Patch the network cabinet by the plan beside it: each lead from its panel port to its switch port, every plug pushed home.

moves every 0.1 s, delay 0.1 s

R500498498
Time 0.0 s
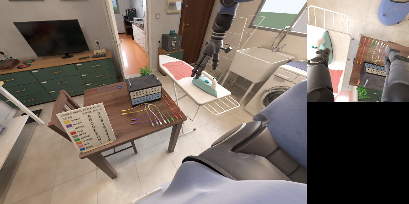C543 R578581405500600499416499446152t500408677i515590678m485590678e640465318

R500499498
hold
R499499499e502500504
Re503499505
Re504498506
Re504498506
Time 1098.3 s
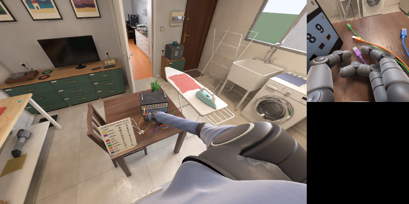C543 R529744440569557544538523410002t500471669i515516678m485475619e585660349

hold
hold
R500499499
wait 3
R500499499
hold
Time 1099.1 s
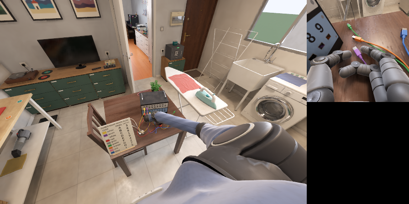C543 R529744440569557544538523410002t500471669i515516678m485475619e585660349

hold
hold
R500499499
hold
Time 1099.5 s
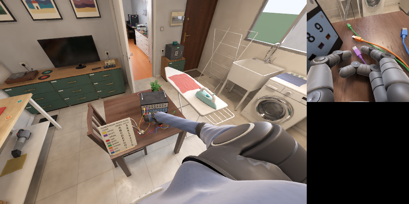C543 R529744440569557544538523410002t500471669i515516678m485475619e585660349

R500499498
hold
hold
hold
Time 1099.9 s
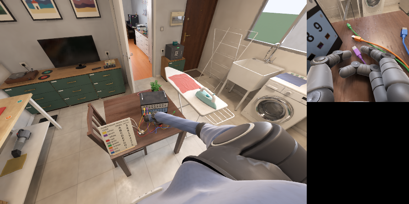C543 R529745440569557544538523410002t500471669i515516678m485475619e585660349

R500499499
hold
R500499499
hold
R500499499
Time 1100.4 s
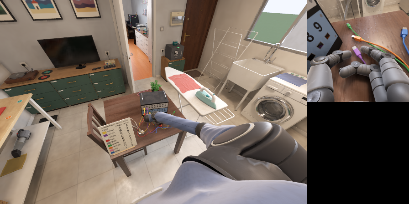C543 R529745440569557544538523410002t500471669i515516678m485475619e585660349

hold
hold
R500499499
R500500499
hold
hold
R500500499
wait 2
R499501500
R498501500i500501501
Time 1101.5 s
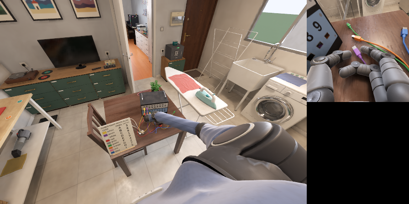C543 R529745441569557544537523410002t500471669i515516678m485475619e584660349

R497500501
hold
R498501500i500501501
hold
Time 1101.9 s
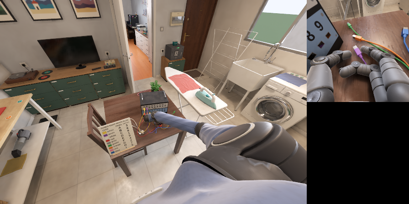C543 R529745441569557544538523410002t500471669i515517678m485475619e583660350

R498501499501500500500i500500499
Ri500499499
Ri500505500
Ri500510501
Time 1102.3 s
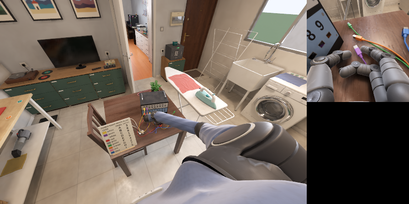C543 R529745441569557544538523410002t500471669i515517678m485475619e583660350

Ri500514502
Ri500516502
Ri500516504
R500501498i500513504
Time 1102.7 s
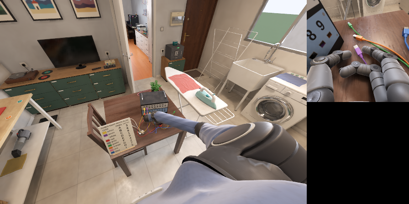C543 R528745442569557544538523410005t500471669i515522677m485475619e583660350

Ri500508503
Ri500504503
Ri500500503
Ri500497503
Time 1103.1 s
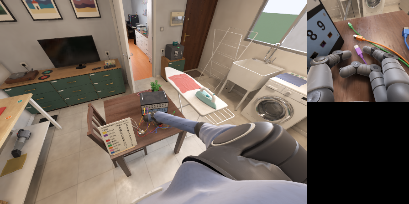C543 R528745442570557544538523410005t500471669i515522678m485475619e583660350

Ri500497502
hold
Ri500501500
Ri500503499
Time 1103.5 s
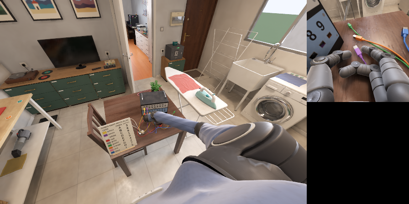C543 R528745442570556544537523410003t500471669i515519680m485475619e583660350

R499501500i500506499
R497500500i500508499
R496500500i500508499
R496500500i500507501
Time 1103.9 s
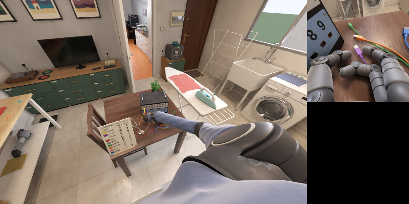C543 R528745442570557544538523410005t500471669i515523677m485475619e582660350

Ri500505502
Ri500499503
Ri500493502
Ri500492502
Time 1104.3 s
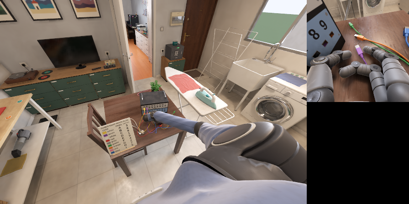C543 R527744442570556544538523410006t500471669i515523679m485475619e582660351

Ri500491501
Ri500493500
R500499498i500498499
R501495497i500505498
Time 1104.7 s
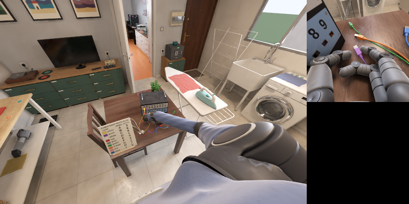C543 R527745442570557544538523410001t500471669i515514679m485475619e582660350

R502492495i500508498
R502491494i500507499
R501490495i500504500
R500490496
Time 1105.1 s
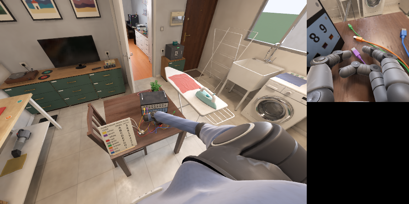C543 R528742440569557544538524410005t500471669i515522678m485475619e584660348

R499491495499501502500
R500493495497501508500
R500495496495501513500
R500495496494502515500
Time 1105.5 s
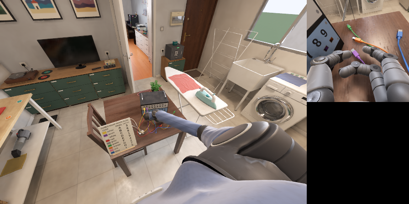C543 R528739439563566541534523409005t500471669i515522678m485475619e588664342

R499494496494502515500
R500494496494502515500
R500495497494502515500
R500495496495502515500
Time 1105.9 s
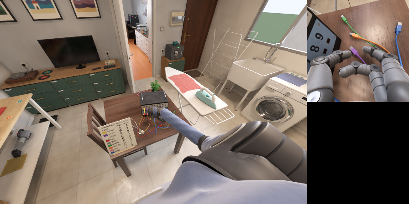C543 R527738438547582531526521406005t500471669i515522678m485475619e584675326

R500496496496501513500
hold
R500498499500500501500
hold
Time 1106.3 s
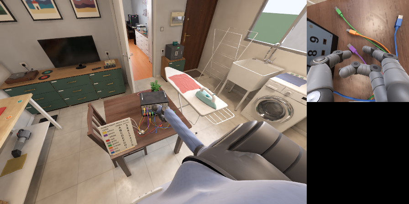C543 R527737437537589527522520405005t500471669i515522678m485475619e578680318

hold
Rt500498501i500488499
R500498498500500500500
Rt500498500i500487498
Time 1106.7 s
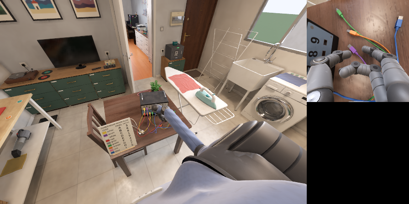C543 R527737437538589527522520405002t500470670i515514677m485475619e578680318

Rt500499500i500492498
hold
hold
hold
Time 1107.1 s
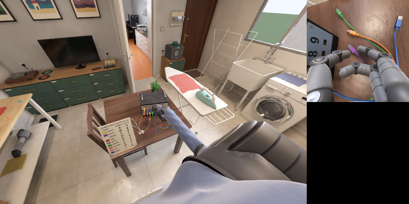C543 R527738437538589527522520405000t500469670i515507676m485475619e578680318

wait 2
R500501499500494500500
R500504500500487500500
R501506501501484501500
R501505501501485501500
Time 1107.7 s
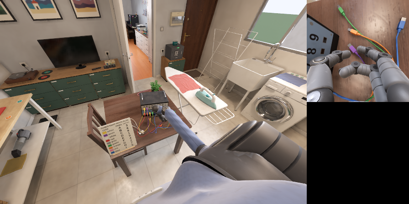C543 R527739438534589531534520408000t500469670i515507675m485475619e585678318

R502504501500491501500e516494500
R501504500e506498499
R500503500e502499501
R500501501e502498504
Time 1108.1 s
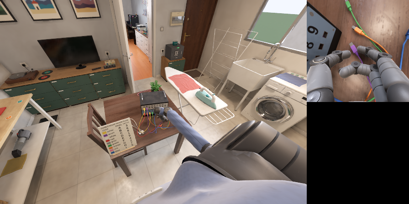C543 R527742438530589535543520412000t500469670i515507675m485475619e589677319

R501501501e502499503
R501500500500499500500
hold
R499498498
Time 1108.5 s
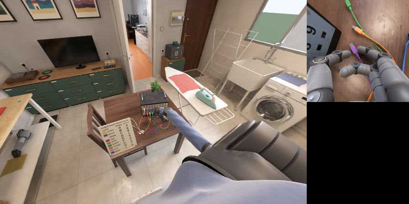C543 R528743439530589535544520412000t500469670i515507675m485475619e589676319

hold
hold
hold
R501500501
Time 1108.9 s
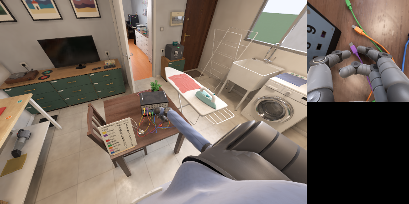C543 R528743439530589535544520412000t500469670i515507675m485475619e589676319

R501501502
hold
R500500499i500499500
R500500499
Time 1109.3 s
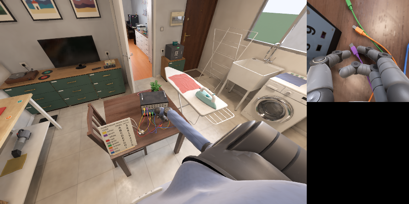C543 R528744440530589535544520412000t500469670i515506675m485475619e590676320

R500500499500501500500
hold
R500500499i500501501
Ri500502501
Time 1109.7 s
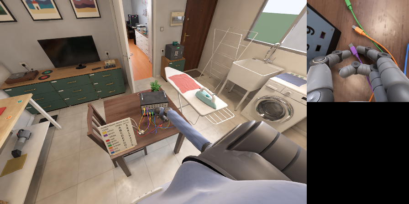C543 R528744440530589535543520412000t500469670i515505675m485475619e589676320

Ri500504502
Ri500505502
Ri500506503
R500501499i500507503
Ri500507503
Ri500508504
hold
Ri500508504
Rt500512499i500509504
Rt500513499
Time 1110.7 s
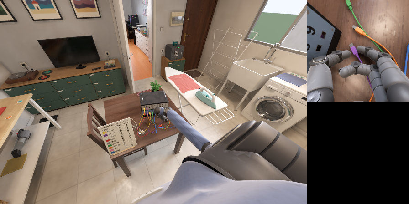C543 R528744440530589535543520412000t500471670i515506675m485475619e589676321

Ri500509505
Rt500508498
R501502498500500500500t500509496
R501502498t500508496i500508504
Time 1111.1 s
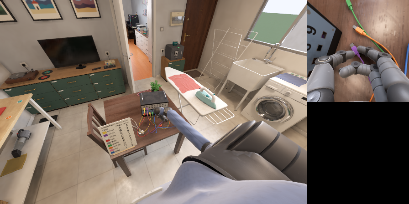C543 R528743440530589535543520412000t500480669i515507676m485475619e590675321

Rt500506496i500507503
Rt500505496i500506503
Rt500504496i500505502
Ri500504502
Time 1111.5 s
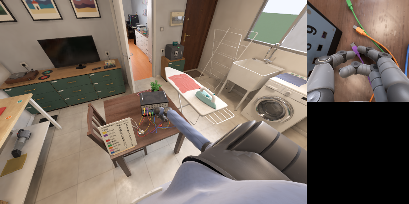C543 R528743440530588535544520412000t500481667i515507676m485475619e590675321

Rt500504496i500503501
Rt500505496i500502501
Rt500507496i500501502
Rt500492500i500500502
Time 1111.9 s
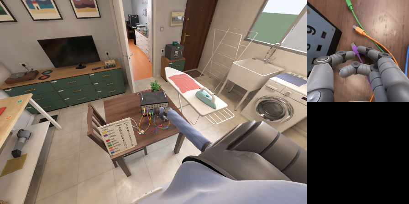C543 R528744440530589535544520412000t500481666i515507675m485475619e590675321

Rt500487500
Ri500500502
Rt500489501
Rt500497502i500503502
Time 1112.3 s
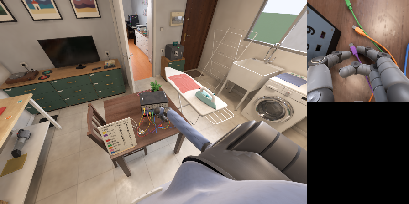C543 R528744440530589535543520412000t500468666i515504675m485475619e590676321

Rt500500503i500505502
Rt500503502i500507502
Ri500508502
Rt500501501i500509502
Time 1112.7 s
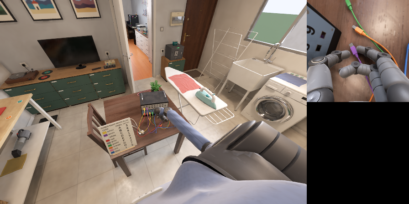C543 R528744440530589535543520412000t500468669i515505675m485475619e590675321

Ri500509503
Ri500509504
Ri500509505
Ri500507504
Ri500505504
R501499498501500502500i500504504
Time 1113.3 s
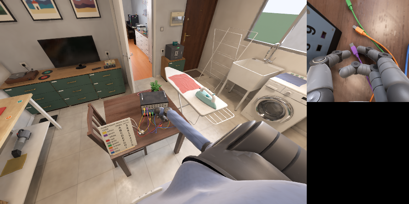C543 R528744440530589535543520412000t500468670i515506675m485475619e590675321

R502497499502500503500i500504504
R503497500502500504500i500504503
R503498501502500504500
R502501500502500503500i500503500
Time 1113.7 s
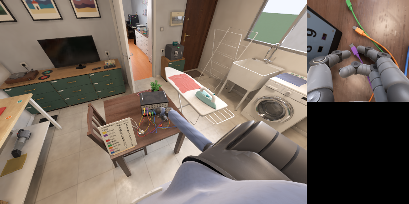C543 R528743440526589538542525413000t500468670i515507677m485475619e593675319

R501503499i500502499
Ri500502498
Ri500502498
Ri500502499
